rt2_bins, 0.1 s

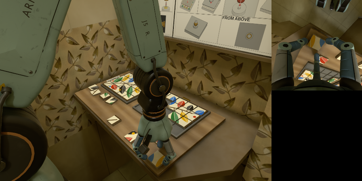R 259 -103 845, 0 0 -100, 33 94 0, 57, tips 0 -36 147, 31 18 146, -32 18 147. Base. Camera -68 -288 1294, 70 50 -51, 54 -84 -9

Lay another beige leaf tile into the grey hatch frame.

0 128 128 125 128 128 128 153 128 128 128 128 128 128 128 128 128 128 128 128
